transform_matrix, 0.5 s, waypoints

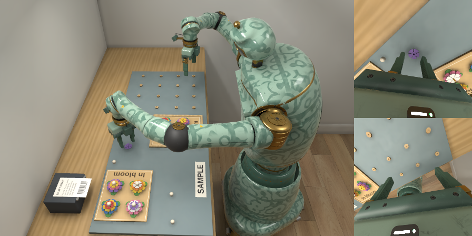R 405 -295 141, -1 -1 -100, -32 -95 1, 110. L 665 122 47, 0 1 -100, -78 -63 0, 42. Base. Camera 407 907 924, 4 -73 -68, -100 -4 -2
right matrix: 0.947 -0.320 -0.007 0.405 -0.320 -0.947 -0.007 -0.295 -0.004 0.009 -1.000 0.141; gripper: 0.110
left matrix: 0.627 -0.779 -0.005 0.665 -0.779 -0.627 0.006 0.122 -0.008 0.000 -1.000 0.047; gripper: 0.042
base: 0.000 0.000 0.000

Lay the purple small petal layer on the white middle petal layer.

right matrix: 0.947 -0.320 -0.007 0.405 -0.320 -0.947 -0.007 -0.295 -0.005 0.009 -1.000 0.141
left matrix: 0.633 -0.774 -0.005 0.664 -0.774 -0.633 0.006 0.119 -0.008 -0.001 -1.000 0.025
